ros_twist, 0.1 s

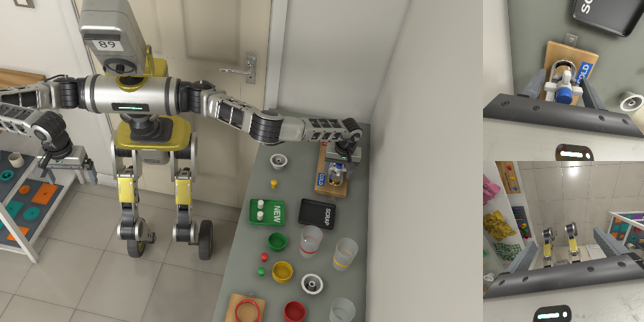R 388 -111 258, 0 0 -100, 0 -100 0, 110. L 169 694 70, 0 0 -100, -16 -99 0, 66. Camera 1116 371 1190, -66 -1 -75, -3 100 2

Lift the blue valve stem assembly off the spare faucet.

right_twist: {linear: {x: 0.000, y: 0.000, z: 0.000}, angular: {x: 0.00, y: 0.00, z: 0.00}}
right_gripper: {position: 0.110}
left_twist: {linear: {x: 0.001, y: 0.000, z: 0.000}, angular: {x: -0.03, y: 0.05, z: -2.01}}
left_gripper: {position: 0.066}
